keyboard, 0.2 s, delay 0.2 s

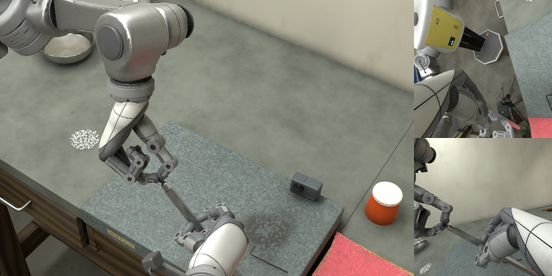R -6 806 578, -39 59 70, 77 -21 61, 0, tips 18 41 123, 19 62 124, 7 49 67, -11 46 60. L -59 740 612, 58 72 -38, 79 -61 7, 0, tips 18 -42 122, 19 -57 124, 7 -48 68, -11 -46 61. Camera 1092, 1 73 69, 100 -2 0

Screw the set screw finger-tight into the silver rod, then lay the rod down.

L> a1 i11 e14 l7
